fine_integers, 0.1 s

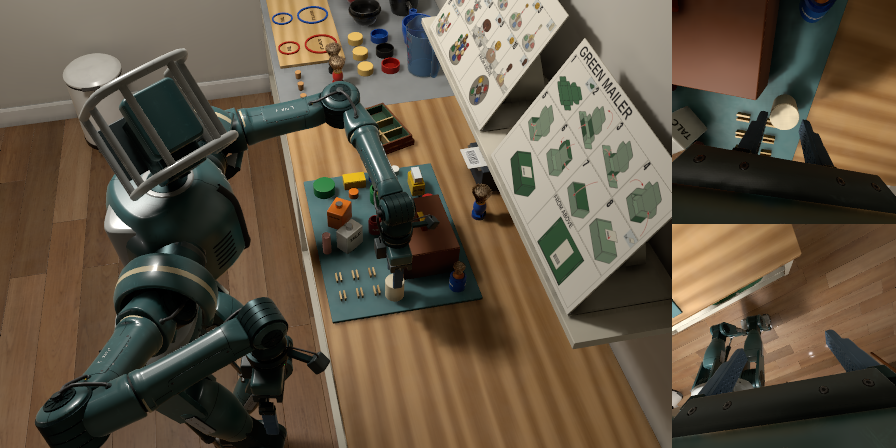R 259 -373 1119, 0 0 -100, 0 -100 0, 110. L 468 52 932, 0 0 -100, 20 -98 0, 45. Base. Camera 430 -1031 2242, -6 68 -73, 100 4 -4
25899,-37259,111930,31416,-1,-4,11000,46821,5156,93156,-31217,-3215,24,4485,0,0,0

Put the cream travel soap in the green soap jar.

25920,-37274,111907,31419,2,-3,11000,46841,5068,91882,-31222,-3208,12,5805,-3,6,0
